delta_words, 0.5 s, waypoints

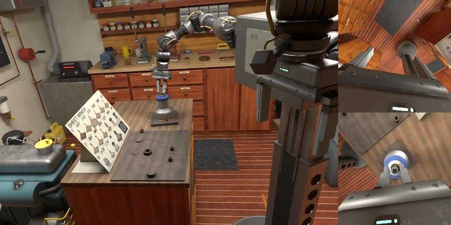R -95 568 1450, -13 96 -24, -88 0 47, 27. L 178 228 364, 0 100 0, -39 0 92, 110. Base. Camera 771, -4 44 89, 100 9 0

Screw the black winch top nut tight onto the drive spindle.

R left 9 up 22 near 40 tipaway 2 tipright 1 L right 0 B500500500
